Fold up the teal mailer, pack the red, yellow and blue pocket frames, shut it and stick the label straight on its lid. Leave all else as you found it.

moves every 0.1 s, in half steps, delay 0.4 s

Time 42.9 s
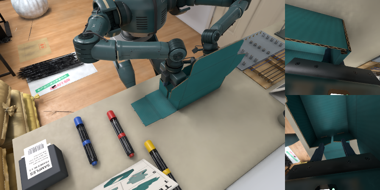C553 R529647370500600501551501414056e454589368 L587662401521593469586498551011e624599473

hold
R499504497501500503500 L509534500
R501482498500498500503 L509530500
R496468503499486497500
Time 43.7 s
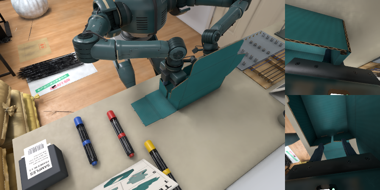C553 R529644370501600501553500415059e453588368 L586662401520593469586498551010e625599474

R470500481501466498500
R467506477501466498500
R466506474501464498500
R465506473501466498500
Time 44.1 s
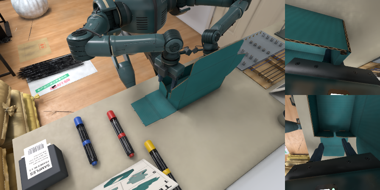C553 R524639371500600500573500432059e449586369 L586662401520593469586499551010e625599474

R464506475500466500497
R464506475500464500500
R466506474501464498500
R465508473501466498500e466506508
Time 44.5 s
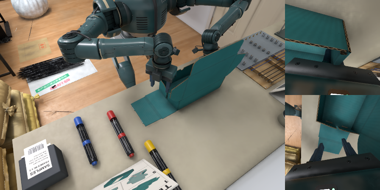C553 R516639366502600501588498453059e441589369 L586662401520593469586499551010e625599474

R465508473501466498500e467504509
R467508477499466497500
R469512478499464497500
R477524480500464500500
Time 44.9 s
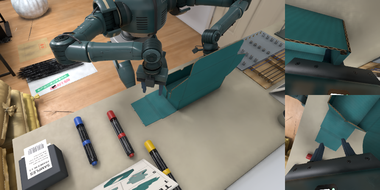C553 R508640361503600502598497479056e433591370 L586662401520593469586499551010e625599474

R486538485500466500500
R491550488498466499500
R492556489498466499500
R494558490498466499500
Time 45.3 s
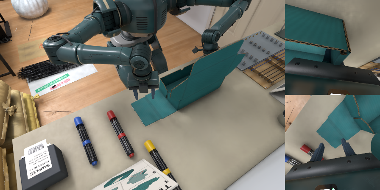C553 R501642356505600503600495506056e426593372 L586662401520593469586499551010e625599474

R496556491498466499500
R497550494498470499500
R497538494498476499500
R498524495500486500500
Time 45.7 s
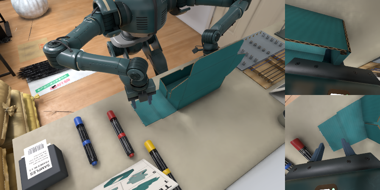C553 R498653353505600503595494531056e423598373 L586662401520593469586499551010e625599474

hold
R503502499
hold
hold
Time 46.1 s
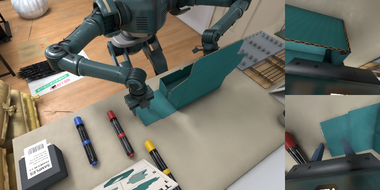C553 R497663352505600503586494551056e423602373 L586662401520593469586499551010e625599474

hold
R503514499
R505524498
R514520503
R520508509e515494494 Le499512497
R520508509
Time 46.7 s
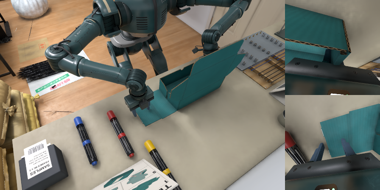C553 R497663352505600504586494551056e423602373 L586662401520593469586499551010e625599474

hold
R510504503
R509498505
R509486505
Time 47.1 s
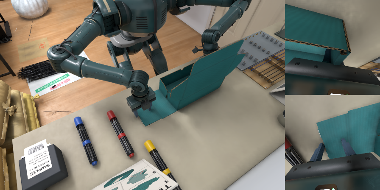C553 R499665353504600503586495551057e425603372 L586662401520593469586499551010e625599474

R511474504
R513466505
R518460508
R527456513
